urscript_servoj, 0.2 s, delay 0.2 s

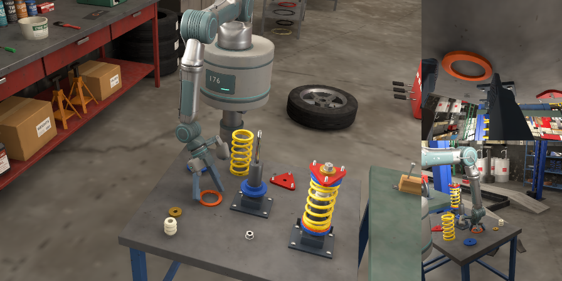R joints -7 82 90 99 38 -154, 559 216 25, 13 63 -77, -91 37 15, 90. Torso joints 343. Base. Camera 1631 729 972, -76 -39 -53, -48 88 3
servoj([-0.1210, 1.4392, 1.5649, 1.7273, 0.6612, -2.6894])
rq_move(0)
set_torso([0.343])
set_base([0.000, 0.000, 0.0000])

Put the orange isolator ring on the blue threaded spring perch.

servoj([-0.1240, 1.4552, 1.5429, 1.7220, 0.6590, -2.6779])
rq_move(34)
